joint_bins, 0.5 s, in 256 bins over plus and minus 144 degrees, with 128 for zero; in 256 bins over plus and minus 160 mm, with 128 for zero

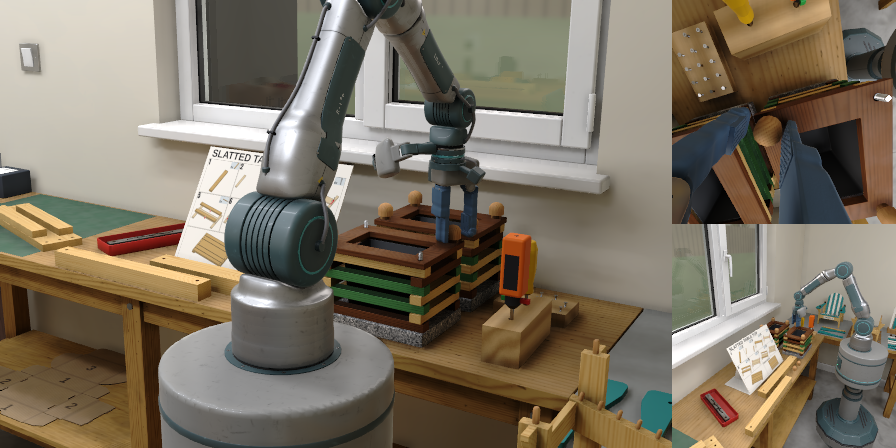R joints 21 24 107 0 48 -60, 507 -185 184, 0 1 -100, -62 79 0, 43. Torso joints 133. Base. Camera -1107 -351 647, 94 22 -27, 23 -97 0

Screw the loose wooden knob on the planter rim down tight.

130 128 127 128 128 69 121 128 128 128 128
